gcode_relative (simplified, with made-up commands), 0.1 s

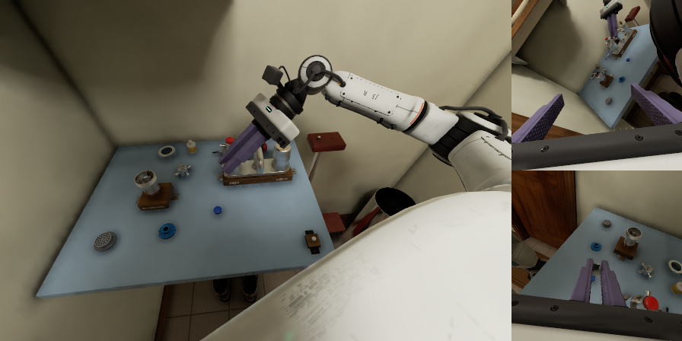R 442 -138 174, 6 78 -62, 100 -7 0, 15. L 205 315 331, 70 -60 -38, -68 -42 -60, 128. Base. Head -30 48. Camera 138 -39 498, 58 -33 -74, -50 -87 0

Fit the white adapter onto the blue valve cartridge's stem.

T1 G91 G1 X3.5 Y-21.6 Z6.4 A-0.1 B0.0 C-2.0 S7.4
